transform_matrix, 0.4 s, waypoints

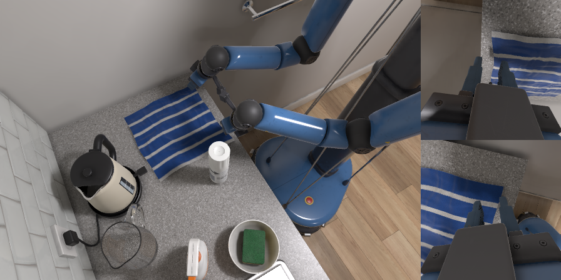R 474 -381 70, 21 -40 -89, -91 -41 -3, 30. L 449 -154 62, 2 -36 -93, 100 -5 4, 30. Camera 727 248 971, -19 -39 -90, -88 48 -2
right matrix: 0.350 -0.913 0.209 0.474 -0.821 -0.406 -0.402 -0.381 0.452 -0.031 -0.892 0.070; gripper: 0.030
left matrix: 0.064 0.998 0.016 0.449 0.932 -0.054 -0.357 -0.154 -0.356 0.038 -0.934 0.062; gripper: 0.030

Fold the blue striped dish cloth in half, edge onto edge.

right matrix: 0.179 -0.979 0.095 0.467 -0.867 -0.203 -0.456 -0.398 0.466 -0.001 -0.885 0.050
left matrix: -0.015 1.000 0.006 0.451 0.932 0.016 -0.363 -0.167 -0.363 0.000 -0.932 0.049
